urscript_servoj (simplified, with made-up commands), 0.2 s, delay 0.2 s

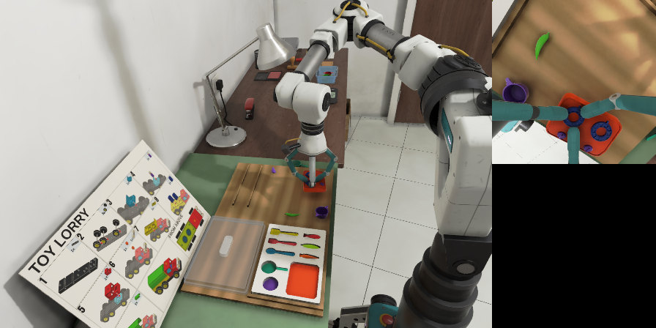R joints 118 53 -119 131 -89 73 -27, 362 -165 38, 0 0 -100, 19 -98 1, 20, tips 0 -15 166, 15 8 168, -15 8 168. Torso joints 255. Camera 255 610 699, 30 -76 -58, -95 -30 -9
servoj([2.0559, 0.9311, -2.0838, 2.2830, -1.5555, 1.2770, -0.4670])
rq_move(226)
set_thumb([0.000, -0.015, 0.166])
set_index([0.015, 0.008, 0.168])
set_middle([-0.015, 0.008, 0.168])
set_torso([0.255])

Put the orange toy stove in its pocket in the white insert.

servoj([2.0243, 0.5304, -1.9742, 2.1962, -1.4783, 1.2287, -0.1140])
rq_move(248)
set_thumb([0.000, -0.013, 0.165])
set_index([0.010, 0.006, 0.166])
set_middle([-0.010, 0.007, 0.166])
